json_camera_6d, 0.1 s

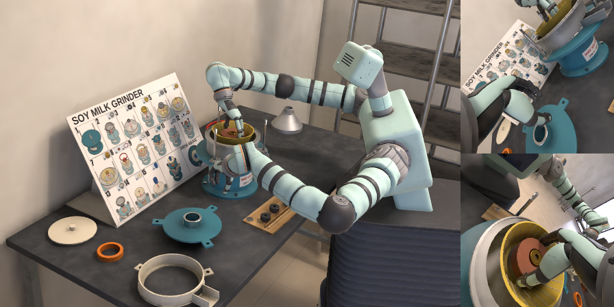R 8 -66 1817, -7 89 44, 54 41 -73, 75, tips 13 -3 104, 17 85 105, 3 85 105. L -30 97 1606, -15 80 58, 58 54 -61, 34, tips 13 -16 105, 20 -62 105, 6 -63 105. Base. Camera 978, 5 -89 -46
{"right": {"position": [0.008, -0.066, 1.817], "rotation": [0.837, -0.189, 0.514, 0.543, 0.409, -0.734], "gripper": 0.075, "thumb": [0.013, -0.003, 0.104], "index": [0.017, 0.085, 0.105], "middle": [0.003, 0.085, 0.105]}, "left": {"position": [-0.030, 0.097, 1.606], "rotation": [0.801, -0.245, 0.546, 0.581, 0.541, -0.609], "gripper": 0.034, "thumb": [0.013, -0.016, 0.105], "index": [0.020, -0.062, 0.105], "middle": [0.006, -0.063, 0.105]}, "base": [0.000, 0.000, 0.000]}

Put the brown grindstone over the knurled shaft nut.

{"right": {"position": [0.008, -0.067, 1.817], "rotation": [0.836, -0.189, 0.514, 0.543, 0.409, -0.733], "gripper": 0.077, "thumb": [0.013, -0.004, 0.104], "index": [0.017, 0.086, 0.105], "middle": [0.003, 0.085, 0.105]}, "left": {"position": [-0.030, 0.097, 1.607], "rotation": [0.801, -0.244, 0.547, 0.581, 0.540, -0.609], "gripper": 0.034, "thumb": [0.013, -0.015, 0.104], "index": [0.020, -0.063, 0.105], "middle": [0.006, -0.063, 0.105]}, "base": [0.000, 0.000, 0.000]}
